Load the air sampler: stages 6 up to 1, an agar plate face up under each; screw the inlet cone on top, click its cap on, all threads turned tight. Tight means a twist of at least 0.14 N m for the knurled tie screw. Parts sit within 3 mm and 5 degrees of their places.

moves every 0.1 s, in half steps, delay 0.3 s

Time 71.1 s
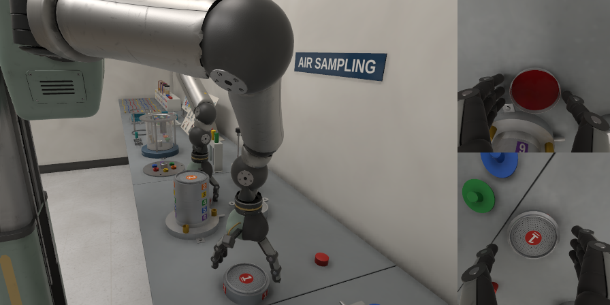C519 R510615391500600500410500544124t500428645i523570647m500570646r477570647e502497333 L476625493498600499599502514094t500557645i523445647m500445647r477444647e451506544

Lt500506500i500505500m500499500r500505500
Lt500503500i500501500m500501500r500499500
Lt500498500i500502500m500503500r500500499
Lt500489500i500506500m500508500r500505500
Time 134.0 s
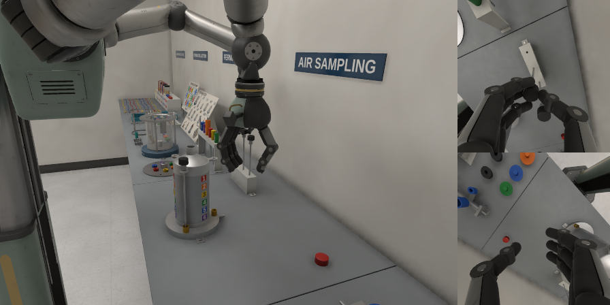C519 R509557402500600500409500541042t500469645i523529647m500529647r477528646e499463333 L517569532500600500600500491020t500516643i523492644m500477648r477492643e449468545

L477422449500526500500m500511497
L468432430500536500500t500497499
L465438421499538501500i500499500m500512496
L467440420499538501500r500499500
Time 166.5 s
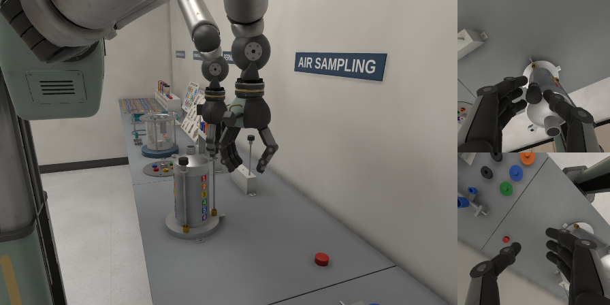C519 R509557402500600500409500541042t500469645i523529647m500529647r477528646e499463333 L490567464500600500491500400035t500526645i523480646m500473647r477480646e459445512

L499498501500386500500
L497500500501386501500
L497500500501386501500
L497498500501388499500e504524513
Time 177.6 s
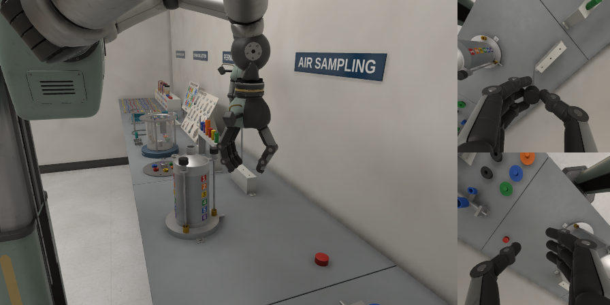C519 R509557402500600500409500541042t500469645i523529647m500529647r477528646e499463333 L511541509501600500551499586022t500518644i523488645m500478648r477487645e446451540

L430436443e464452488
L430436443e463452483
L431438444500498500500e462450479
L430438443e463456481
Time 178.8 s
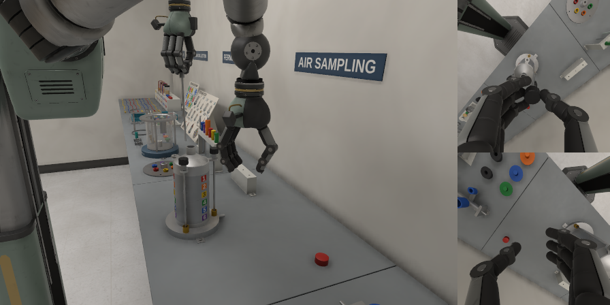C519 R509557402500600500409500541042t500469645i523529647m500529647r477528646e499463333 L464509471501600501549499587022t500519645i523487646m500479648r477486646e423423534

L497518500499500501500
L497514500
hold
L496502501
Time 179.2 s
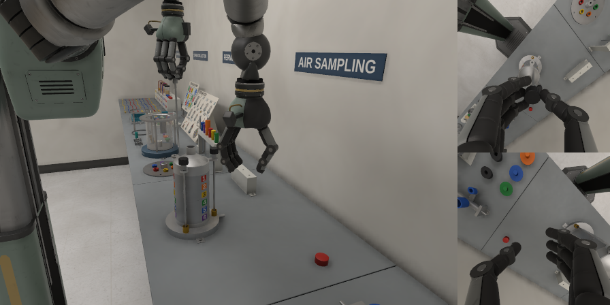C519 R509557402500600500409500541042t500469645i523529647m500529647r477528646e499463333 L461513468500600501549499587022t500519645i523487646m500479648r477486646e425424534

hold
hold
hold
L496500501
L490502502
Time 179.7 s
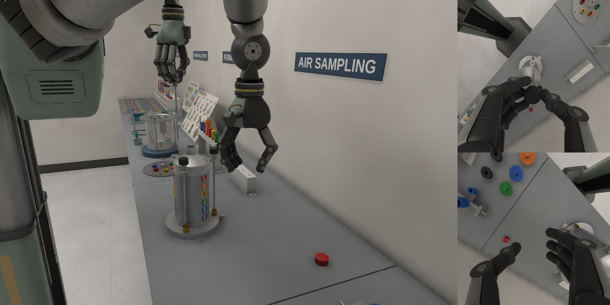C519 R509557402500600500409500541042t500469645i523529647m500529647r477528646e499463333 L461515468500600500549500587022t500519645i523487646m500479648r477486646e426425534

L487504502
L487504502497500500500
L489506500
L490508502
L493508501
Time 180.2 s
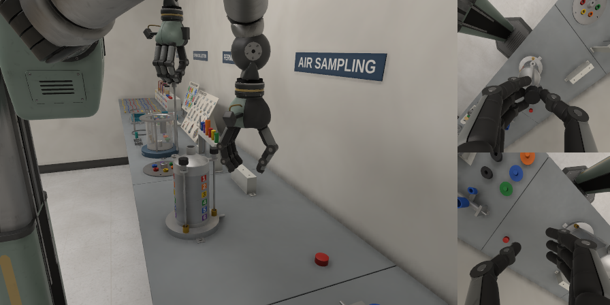C519 R509557402500600500409500541042t500469645i523529647m500529647r477528646e499463333 L460516469500600500549500587022t500519645i523487646m500479648r477486646e426426534

L494510500
L494510500
L496510501
L497510503
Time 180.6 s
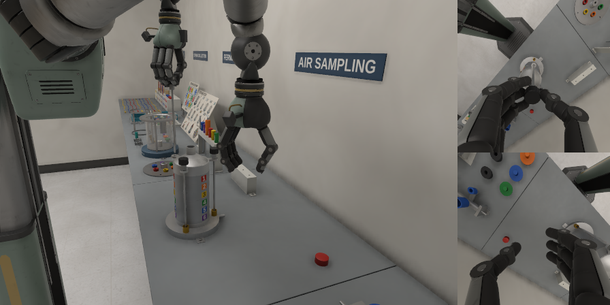C519 R509557402500600500409500541042t500469645i523529647m500529647r477528646e499463333 L459518469500600499549501587022t500519645i523487646m500479648r477486646e426427536

L497508503
L497504500
hold
hold
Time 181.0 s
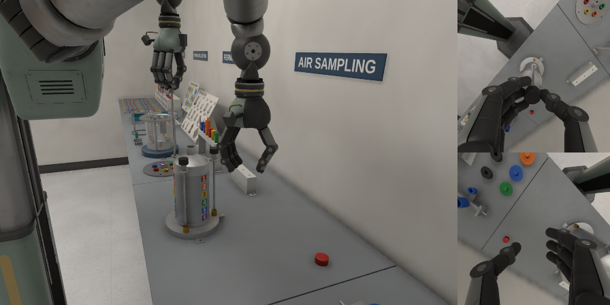C519 R509557402500600500409500541042t500469645i523529647m500529647r477528646e499463333 L459520469500600499549501587022t500519645i523487646m500479648r477486646e428428536

L496500501
hold
L496510501
L496524501e513506496
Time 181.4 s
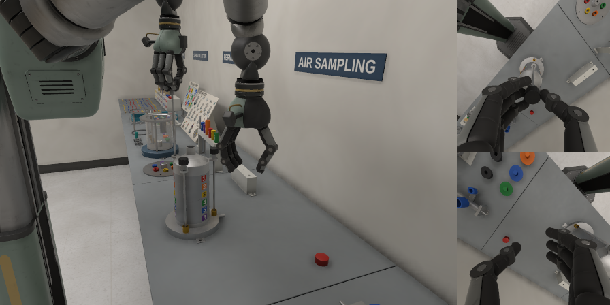C519 R509557402500600500409500541042t500469645i523529647m500529647r477528646e499463333 L459521469500600499549501587022t500519645i523487646m500479648r477486646e428428536

L497546500e525516494
L497566500e540528494
L497578500e548538494
L496580501e551542491
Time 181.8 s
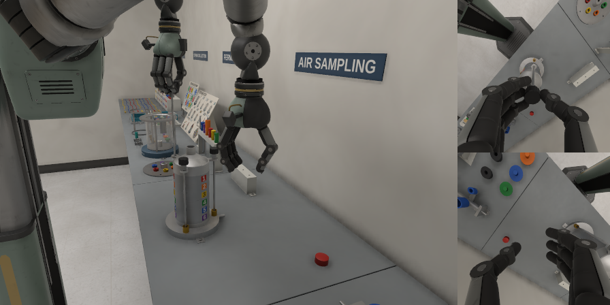C519 R509557402500600500409500541042t500469645i523529647m500529647r477528646e499463333 L459524469500600499549501587022t500519645i523487646m500479648r477486646e430429536

L494582500e551546491
L496580499e549548490
L496576501e547550490
L496568501e541548492
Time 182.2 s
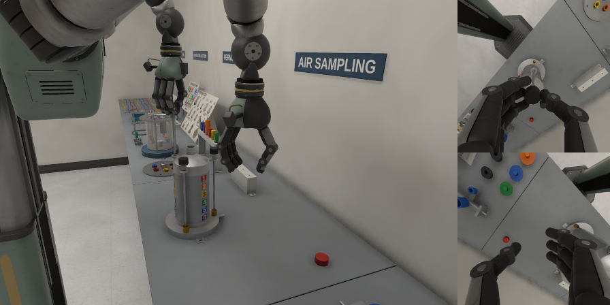C519 R509557402500600500409500541042t500469645i523529647m500529647r477528646e499463333 L459541469499600499549501587022t500519645i523487646m500479648r477486646e440437534

L497548500e528536494
L497528500e514520497
L496512501
hold
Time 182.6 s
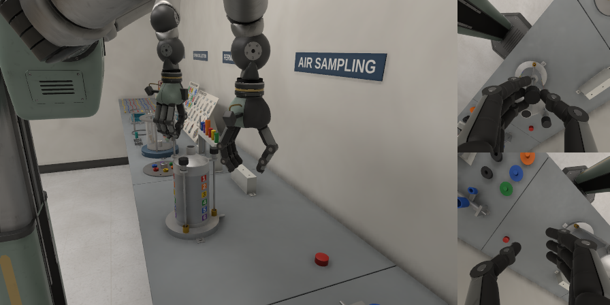C519 R509557402500600500409500541042t500469645i523529647m500529647r477528646e499463333 L459558469499600499549501587022t500519645i523487646m500479648r477486646e450447531

hold
hold
L497502500501500501500
L499508499
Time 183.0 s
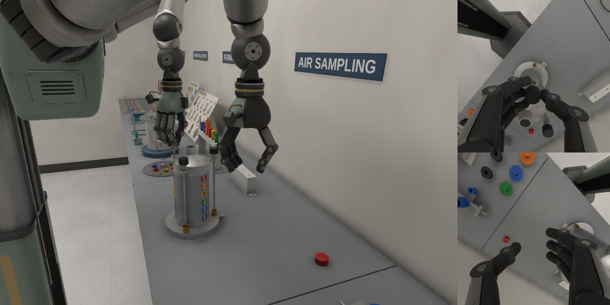C519 R509557402500600500409500541042t500469645i523529647m500529647r477528646e499463333 L459562469500600499549501587022t500519645i523487646m500479648r477486646e452450531

L499514499
L497518500
L496516501
L497512503500504500500
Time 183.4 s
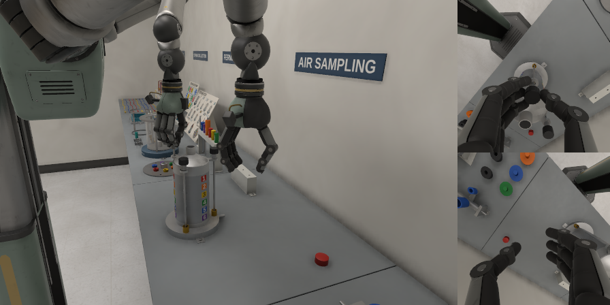C519 R509557402500600500409500541042t500469645i523529647m500529647r477528646e499463333 L459563469499600500549500587022t500519645i523487646m500479648r477486646e453450530

L499506501500524500500
L497502500500550500500
L497498497500582500500e501490490
L497498497499606499500
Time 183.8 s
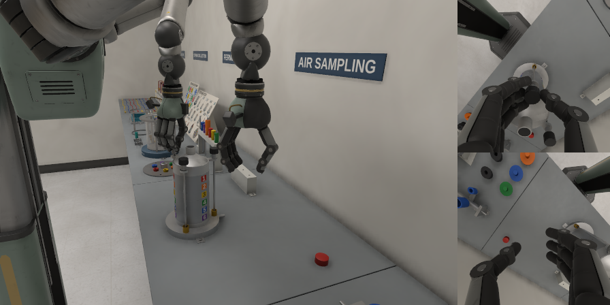C519 R509557402500600500409500541042t500469645i523529647m500529647r477528646e499463333 L459567469499600500550500587022t500519645i523487646m500479648r477486646e455453529

L497498497499616499500e498486490
L497498497500618500500
L497498497500618500500e500488489
L496498496499618501500
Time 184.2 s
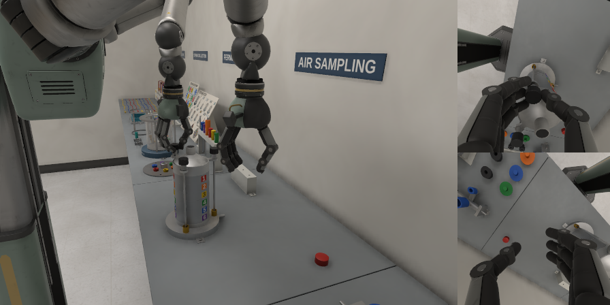C519 R509557402500600500409500541042t500469645i523529647m500529647r477528646e499463333 L459567469499600501589500546022t500520645i523487646m500480647r477486646e455452528

L496498496499618501500e498488490
L497498497499618499500
L496498496499618499500e497488492
L494498497500618500500
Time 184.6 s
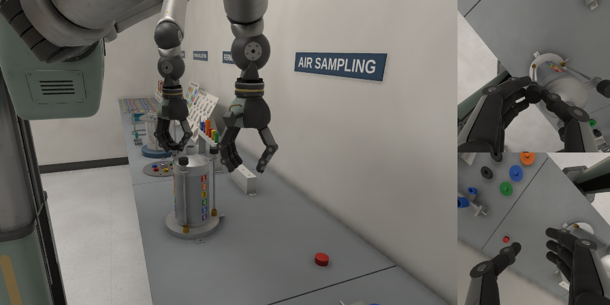C519 R509557402500600500409500541042t500469645i523529647m500529647r477528646e499463333 L459567468500600501591501459022t500520645i523487646m500480647r477486646e455449525

L496498499500618500500e497490494
L499498499497618500500
L499498499497618500500t500497499i500499500m500510497e494492497
L499498499499616499500
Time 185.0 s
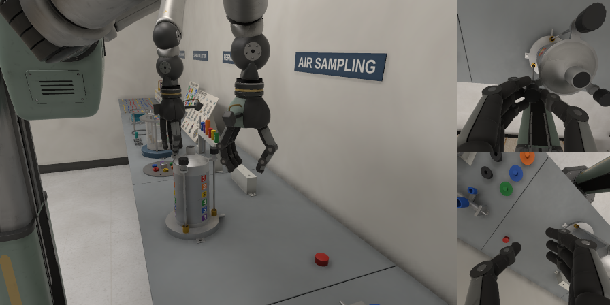C519 R509557402500600500409500541042t500469645i523529647m500529647r477528646e499463333 L459567468501600501525501403022t500518645i523487646m500479648r477486646e455447523

L497498497499618499500e496490496
L497498497497614500500m500508498
L497498494499592501500t500499500m500503499
L497498494500566500500t500501500m500501500e499494493
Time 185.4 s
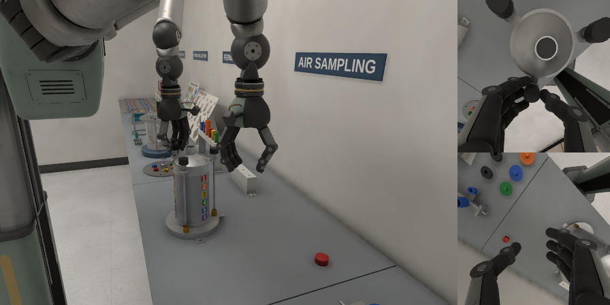C519 R509557402500600500409500541042t500469645i523529647m500529647r477528646e499463333 L458567468501600500441501419022t500518645i523486646m500478648r477486646e454444522

L497498497500536500500m500500499r500499500
L496500499500512500500t500501500i500499500m500499500r500498500
L496500501t500501500i500498500
Lt500503500i500496500m500497500r500496500
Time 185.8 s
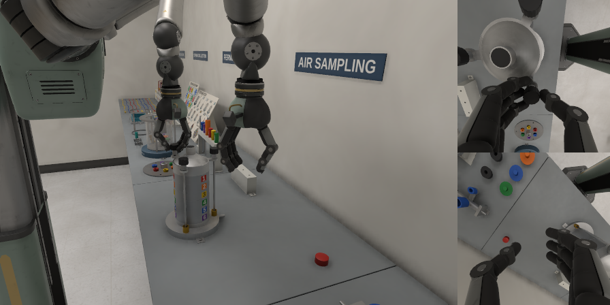C519 R509557402500600500409500541042t500469645i523529647m500529647r477528646e499463333 L459567468501600499403500476024t500518645i523486646m500477648r477486646e453443521

Lt500507500i500491500m500495499r500492500
Lt500507500i500491501r500492501
Lm500499499
L496500501m500502500r500496501
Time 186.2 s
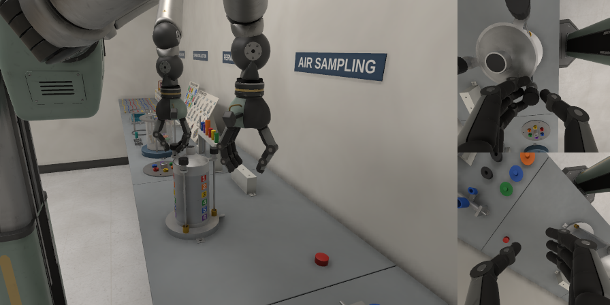C519 R509557402500600500409500542042t500469645i523529647m500529647r477528646e499463333 L458567468500600499402500482027t500520645i523484646m500475648r477484646e453443521

Lm500503500r500498500
Li500499500
hold
hold
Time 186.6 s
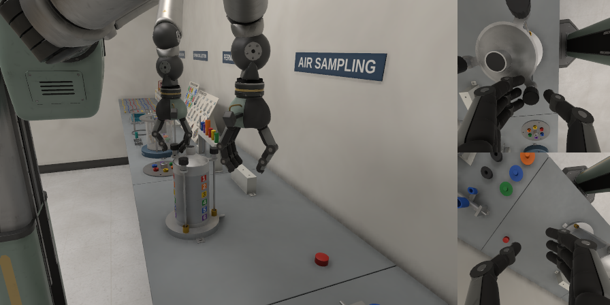C519 R509557402500600500409500541042t500469645i523529647m500529647r477528646e499463333 L458567468500600499402500481036t500526645i523476647m500472647r477476647e453443521

Rt500498501i500504501m500502501r500504501
Rt500487504i500517502m500513503r500519503
Rt500475504i500543500m500529503r500550497
Rt500464501i500562487m500538500r500561488
Rt500467498i500555481m500533497r500549484
Rt500477496r500523488
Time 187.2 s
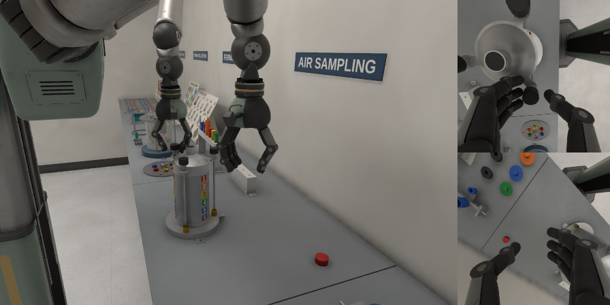C519 R509557402500600500409500541048t500466646i523533648m500532648r477534648e499463333 L458567468500600499402500481035t500527645i523475647m500474647r477475647e453443521

Rt500486496i500515489r500511492
Rt500492497r500509493
Rt500496498
R504498501500494500500t500502499m500497499 L499498501500488500500
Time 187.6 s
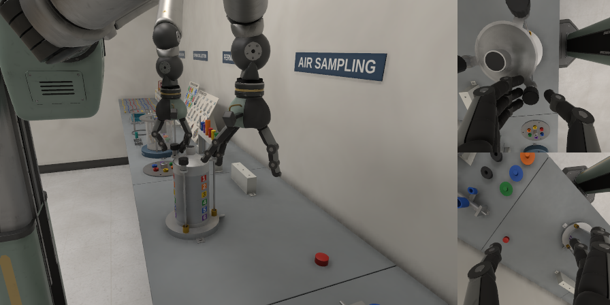C519 R509557402500600500409500541123t500431648i523597634m500572648r477594636e499463333 L458567468500600499402500481035t500527645i523475647m500474647r477475647e453443521

R517498505500484500500t500506500m500493500 L499498501500464500500
R537498511499468499500t500509500m500490500 L497498500500436500500e501504504
R562498516499448499500t500510500m500490500 L497498503500410500500
R584498520500434500500t500510499m500490499e519488541 L497500503500394500500
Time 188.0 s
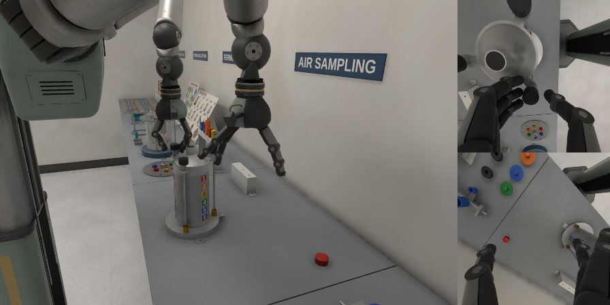C519 R510557402500600500408500540126t500426645i523602630m500573647r477601631e499463333 L458567468500600499402500478035t500527645i523475647m500474647r477475647e453443521

R592500523500426500500t500508499m500490499e520486551 L499500501500390500500
R595500523499422499500t500506500m500490500e522488555 L499498501500388500500
R592498520499422499500t500506500m500490500e522490561 L496498501503388500500
R594498522499422499500t500507500m500489500 L497498500503388500500
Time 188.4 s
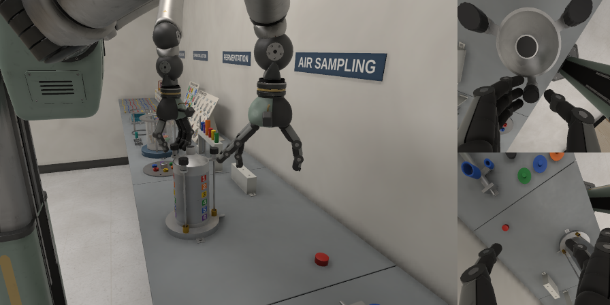C519 R523557405499600500400499505105t500437645i523602629m500560647r477601631e502462339 L458567468501600499435500424035t500527645i523475647m500474647r477475647e454444523

R594500522500420497500t500508500m500488500 L497498500500388500500e501508507
R584516520500428497500t500509500m500488500e523516568 L499498501500388500500
R565544516499444499500t500509500m500495500e526540559 L499500501500388500500
R543572511499464499500t500509500m500495500e525560541 L497500500500388500500
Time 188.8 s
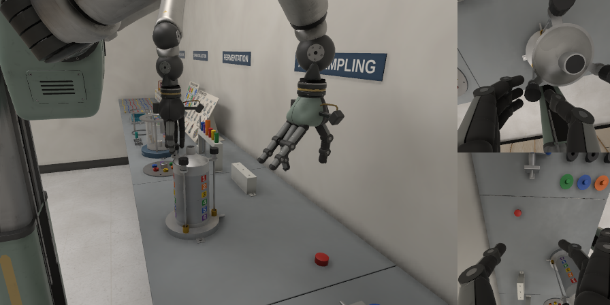C519 R545557410499600500414499448086t500444645i523602629m500548647r477601631e506459352 L458567468500600501514501401035t500527645i523475647m500474647r477475647e455446523

R518588504t500508500m500496500e521572521 L497498500500388500500
R501598499t500509500e516568513 L497498500500388500500
R496598499501500499500t500504500m500499500 L497498500501388499500
R494598500t500505499i500499501m500489498r500500499e510572515 L496498501501388499500
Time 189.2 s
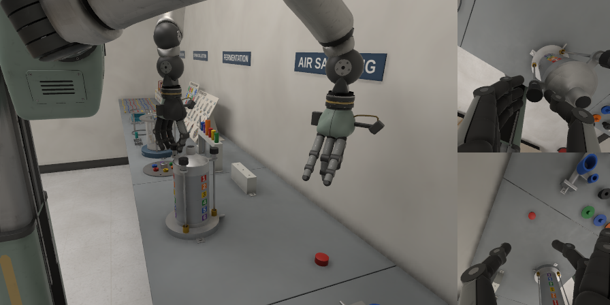C519 R560567413499600500444499417068t500453645i523602629m500538647r477601631e512466364 L459567468500600500584500445035t500527645i523475647m500474647r477475647e455448525

R497598500t500501500i500500499m500499500r500501499e509576517 L497498500500388500500
R497600500t500504500m500501500r500502498 L499498501500388500500
R499598501r500504496 L499500501500388500500e502510510
R497590500i500504496 L497500500500388500500t500496500i500504500m500505500r500504500
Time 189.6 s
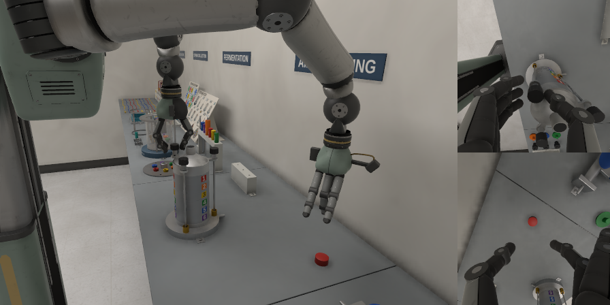C519 R561589413499600500445500416056t500460645i523602629m500534646r477601631e514481367 L459567468500600500596500527035t500527645i523475647m500474647r477475647e455451527

R497578500i500504496 L497498500500388500500t500492500i500507500m500508500r500507500
R497558500 L497498500500400500500r500510500e500510508
R496532501 L497498500500422500500t500499500i500505500m500506500r500505500
R496512501 Li500505500m500506500r500505500
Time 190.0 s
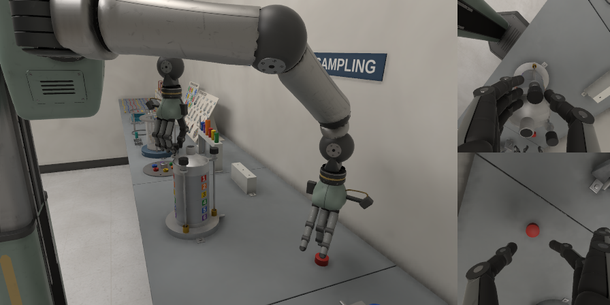C519 R561611413499600500445500417054t500463645i523599632m500534646r477600632e515496372 L459567468500600500543500590033t500526645i523476647m500475647r477476647e455453528

R497502500 L496500499500514500500t500490497i500504499m500506498r500503499
Ri500504496 L497500500500560500500t500480492i500508497m500509496r500507497
L499500501500592500500t500474489i500509496m500512495r500509496e497490497
L499498499499608499500t500478490i500507497r500507497
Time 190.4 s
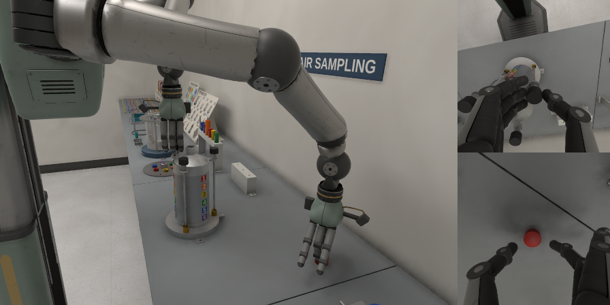C519 R561620413500600500445500417053t500463645i523599633m500534646r477599632e514502375 L459567468500600500489500599024t500523646i523483647m500481648r477484647e455454530

Ri500504496 L497496494499614499500t500480492m500515495e497488494
L497498494500614500500t500482493i500501500
L496498493500614500500t500483493m500515495e500488492
Ri500504496 L494496492499614501500t500484493i500499500m500514495r500500501e499488493
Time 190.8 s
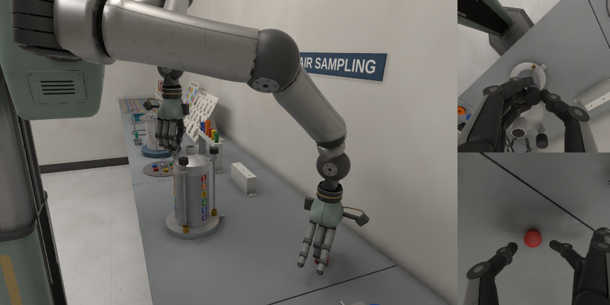C519 R561620414500600500445500417053t500463645i523599633m500534646r477599632e514502375 L459567469500600500548500588020t500518644i523492643m500480647r477492643e455453529

L493498493499614501500t500484494i500499501r500499501e499490493
L493498493497616500500t500485494m500513496e499490493
L490498493499616499500i500499501r500499500e499490493
Ri500504496 L490498493499616499500t500486495i500499500e499492493
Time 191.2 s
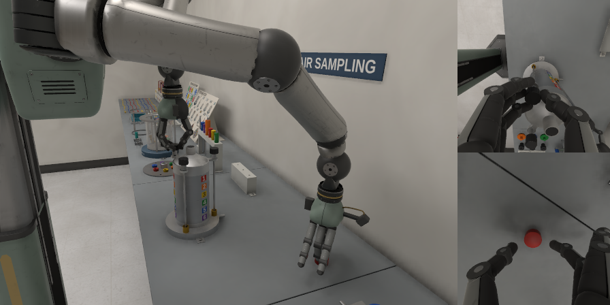C519 R561620414500600500445500417053t500463645i523598633m500534646r477599632e514502375 L459567469500600501598500522020t500519645i523492643m500480647r477493643e455450527

L489498494499614501500r500499500e499492496
L490498496499614501500t500487495m500513496e499492496
L489498497499616501500i500499500e497492494
Ri500504496 L489498497500616500500r500499500e499492493
